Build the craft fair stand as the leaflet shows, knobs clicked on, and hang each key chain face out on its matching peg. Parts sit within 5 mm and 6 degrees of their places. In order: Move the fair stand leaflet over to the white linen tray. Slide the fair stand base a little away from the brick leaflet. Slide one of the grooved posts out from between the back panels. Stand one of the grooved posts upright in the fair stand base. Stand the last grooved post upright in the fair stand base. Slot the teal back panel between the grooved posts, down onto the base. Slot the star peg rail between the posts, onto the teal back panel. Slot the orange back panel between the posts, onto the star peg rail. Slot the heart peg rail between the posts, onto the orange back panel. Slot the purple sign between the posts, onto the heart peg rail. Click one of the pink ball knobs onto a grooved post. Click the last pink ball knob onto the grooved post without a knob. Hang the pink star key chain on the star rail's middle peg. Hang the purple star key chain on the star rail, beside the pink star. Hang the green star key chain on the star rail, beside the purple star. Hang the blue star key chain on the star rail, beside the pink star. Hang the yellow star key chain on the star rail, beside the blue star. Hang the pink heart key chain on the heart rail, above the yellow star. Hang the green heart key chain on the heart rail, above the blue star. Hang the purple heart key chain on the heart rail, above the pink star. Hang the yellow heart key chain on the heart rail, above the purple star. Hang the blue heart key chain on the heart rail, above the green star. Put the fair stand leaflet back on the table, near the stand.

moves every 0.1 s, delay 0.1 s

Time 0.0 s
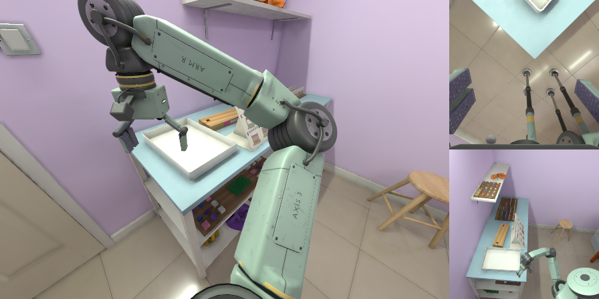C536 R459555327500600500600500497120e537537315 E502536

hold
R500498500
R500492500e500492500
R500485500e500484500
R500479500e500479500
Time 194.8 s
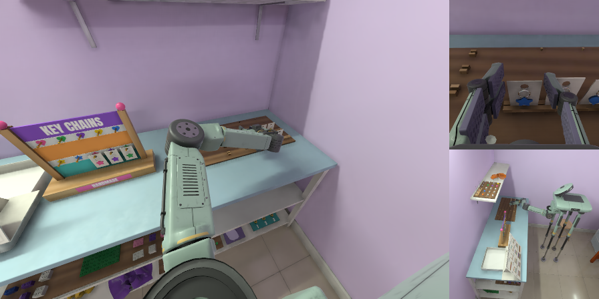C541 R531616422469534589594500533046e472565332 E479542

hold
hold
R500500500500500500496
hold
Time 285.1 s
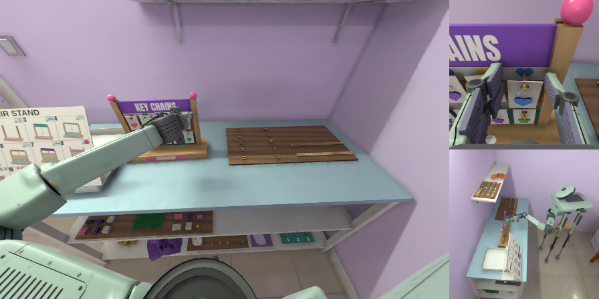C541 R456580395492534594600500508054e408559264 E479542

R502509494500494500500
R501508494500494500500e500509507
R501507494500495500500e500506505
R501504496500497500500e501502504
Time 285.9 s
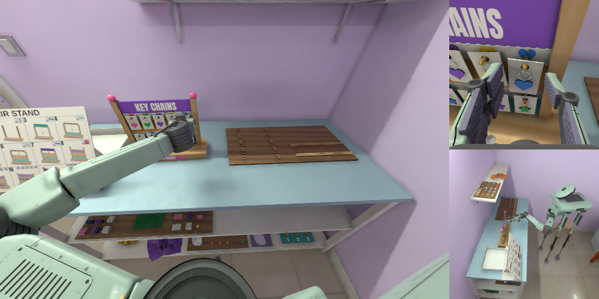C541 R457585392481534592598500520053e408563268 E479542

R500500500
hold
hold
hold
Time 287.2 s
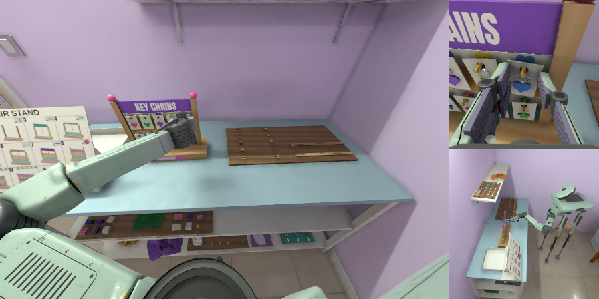C541 R457585395481534592598500520036e409563270 E479542

hold
hold
hold
R501499486
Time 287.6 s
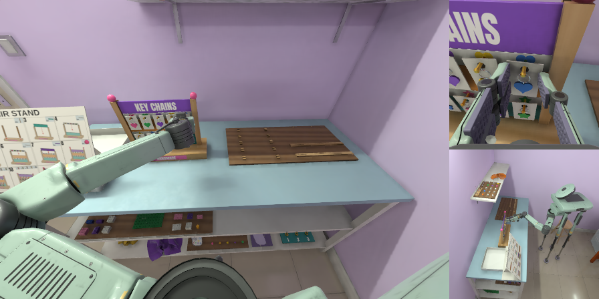C541 R457585395481534592598500520036e409563270 E479542

R502497471499499499494
R504493460498498498500
R506491459496495496500
R507490468493491492500
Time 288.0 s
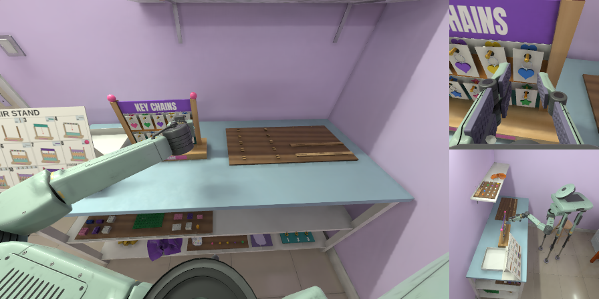C541 R458584385481535591598499521031e407561263 E479542

R508488479490488488500
R509487486488486486500
R509486489487484485500
R510485491487483484500
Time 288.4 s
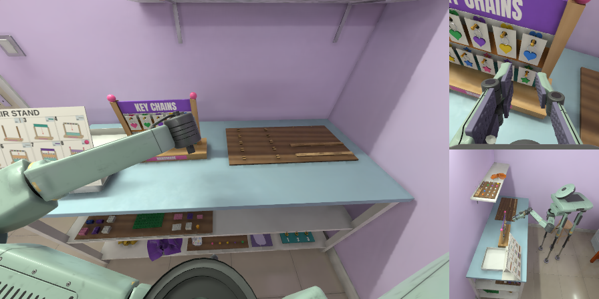C541 R461579374473551582592488538030e410552263 E479542

R511485491486483484500e513491531
R511485491486483484500e512500534
R510486491486484484500e513496529
R511485491486484485500e514489523
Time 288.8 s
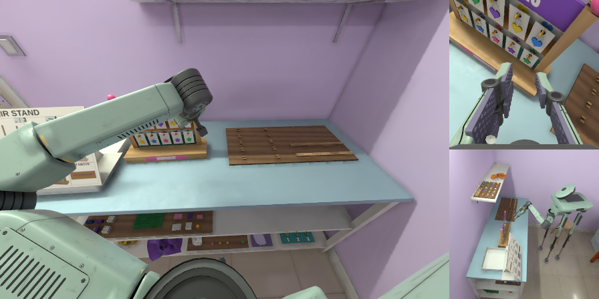C541 R465572369470572562575478562030e415547275 E479542

R511484490487483485500e516485519
R511485490487483485500e516481513
R511485491487484485500e515483511
R511485491487484484500
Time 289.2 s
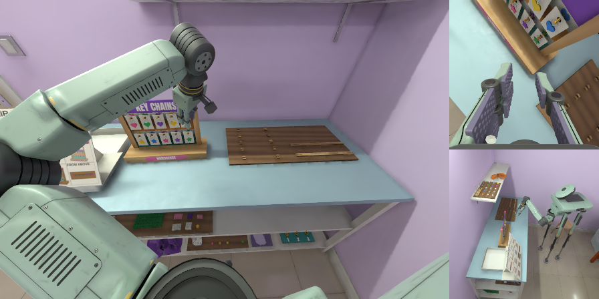C541 R470566365476589539551478583030e422541283 E479542

R511485490486484484500
R510485490486484485500
R511485491487484485500
R511485491487483485500
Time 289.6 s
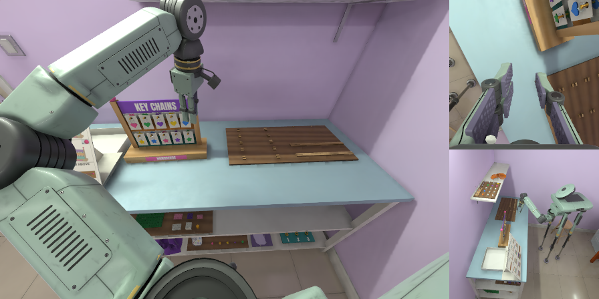C541 R474559361492599515525487596030e427537288 E479542

R510485491487483485500
R511485491487484484500
R511485491487484484500
R511484491487484484500
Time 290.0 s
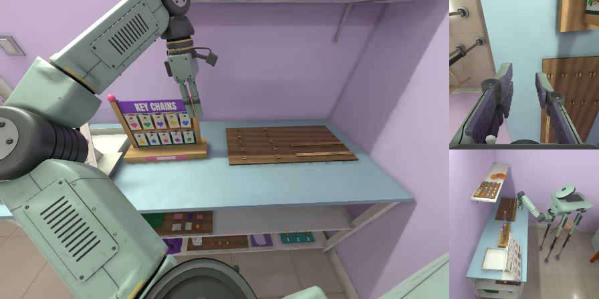C541 R480551356517598494496507600030e430537292 E479542

R511484491487484484500
R511484491487484484500
R511485491486484485500
R510485492487485485500
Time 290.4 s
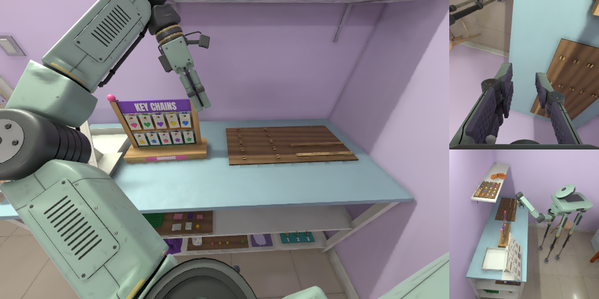C541 R484545353540590484478526594030e429538292 E479542

R509486493489486486500
R507490494492489490500
R505494496494493493500
R502497499
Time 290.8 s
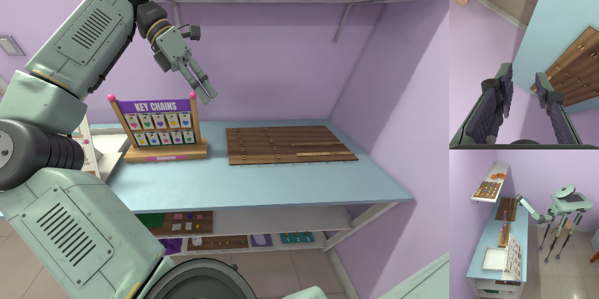C541 R488539349560578480467547582030e426541290 E479542

R500499500
hold
hold
hold
B500501500
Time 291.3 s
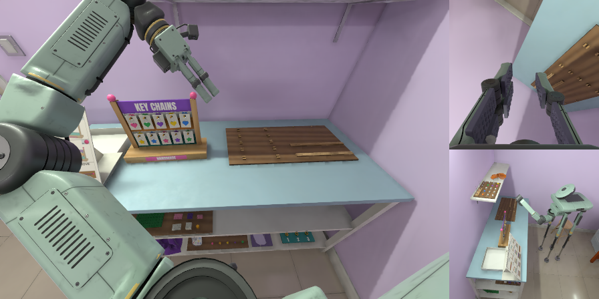C541 R489538349563575480466550580030e425541289 E479542

B501503499
R500500500 B502505499
B503507498
B503509498
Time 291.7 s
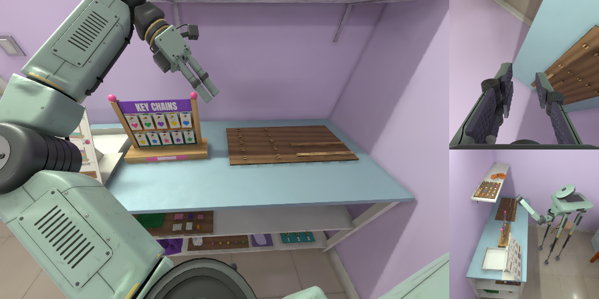C541 R489538349563575480466550580030e426541289 E479542

B503511498
B504514497
B505516497
B506518496
